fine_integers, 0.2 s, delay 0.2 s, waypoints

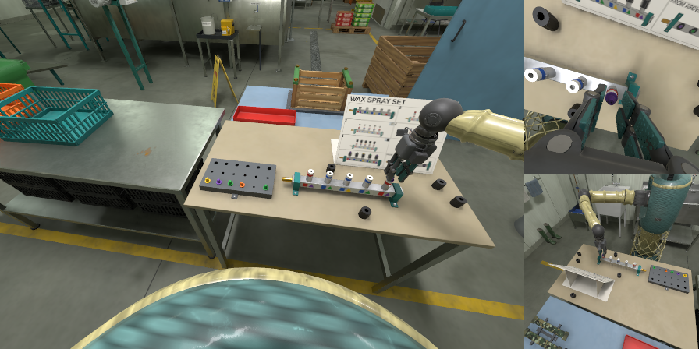R 665 -385 103, 0 1 -100, 0 -100 -1, 28. Base. Camera 129 10 620, 66 10 -74, 15 -99 0
66548,-38486,10290,-31285,38,-11,2820,0,0,0

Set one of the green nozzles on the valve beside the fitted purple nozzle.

65609,-30805,11894,-31415,4,2,2820,7,0,-2
